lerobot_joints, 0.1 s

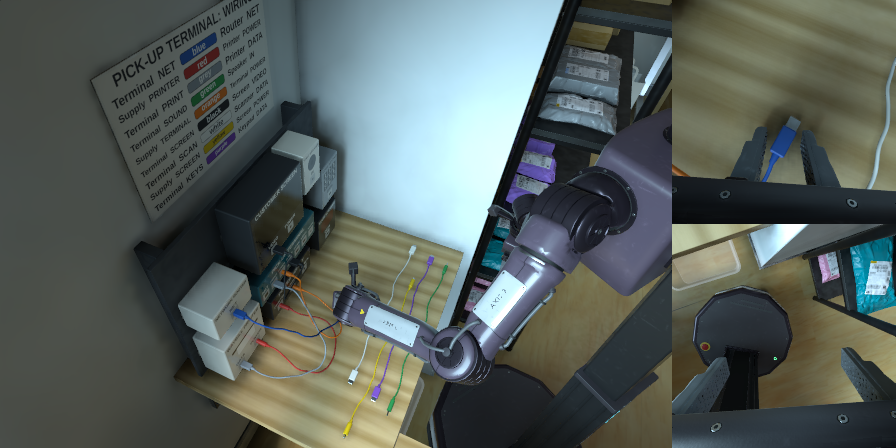R joints -5 14 -53 115 -7 -107 39, 263 -20 109, 2 -17 -99, 35 -92 16, 110. L joints -17 47 4 79 -48 -4 20, 417 416 16, 47 -33 -82, -58 -81 0, 33. Torso joints 915. Base. Camera -182 835 1110, 59 -35 -73, -51 -86 0
{"right_j1.pos": -4.9, "right_j2.pos": 14.4, "right_j3.pos": -52.9, "right_j4.pos": 115.0, "right_j5.pos": -6.5, "right_j6.pos": -107.5, "right_j7.pos": 39.4, "right_grip.pos": 100, "left_j1.pos": -17.1, "left_j2.pos": 46.5, "left_j3.pos": 4.2, "left_j4.pos": 78.6, "left_j5.pos": -48.4, "left_j6.pos": -4.1, "left_j7.pos": 19.8, "left_grip.pos": 30, "t1.pos": 914.7, "forward.pos": 0.0, "left.pos": 0.0, "turn_left.pos": 0.0}

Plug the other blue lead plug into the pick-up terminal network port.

{"right_j1.pos": -4.9, "right_j2.pos": 14.4, "right_j3.pos": -52.9, "right_j4.pos": 115.0, "right_j5.pos": -6.5, "right_j6.pos": -107.5, "right_j7.pos": 39.4, "right_grip.pos": 100, "left_j1.pos": -17.1, "left_j2.pos": 46.5, "left_j3.pos": 4.2, "left_j4.pos": 78.6, "left_j5.pos": -48.4, "left_j6.pos": -4.1, "left_j7.pos": 19.8, "left_grip.pos": 0, "t1.pos": 914.7, "forward.pos": 0.1, "left.pos": 0.1, "turn_left.pos": 0.0}
